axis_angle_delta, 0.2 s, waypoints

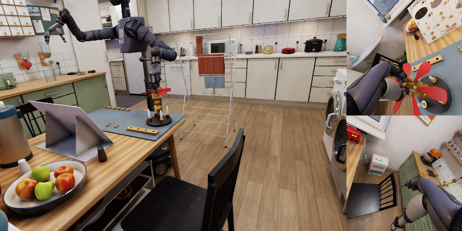R 607 -60 1314, 0 0 -100, 100 1 0, 96, tips 15 -12 123, 21 106 124, 4 106 125, -13 107 122, -28 104 102. L 157 651 1002, -6 6 -100, -67 -74 0, 8, tips 15 -36 124, 23 -59 125, 5 -59 124, -10 -43 56, -22 -42 51. Base. Camera 681 1790 1270, -46 -82 -35, -86 51 -7

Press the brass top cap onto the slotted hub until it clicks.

right position: 0.0 0.1 0.0
left position: -0.3 0.1 -0.7; rotation: -0.73 -0.60 0.32 1.5; gripper: 0.0; thumb: 0.1 -2.2 -0.9; index: -0.1 0.9 -0.3; middle: 0.0 1.3 -0.7; ring: 0.0 0.0 0.0; little: 0.1 0.1 0.1
base: 0.0 0.0 0.0
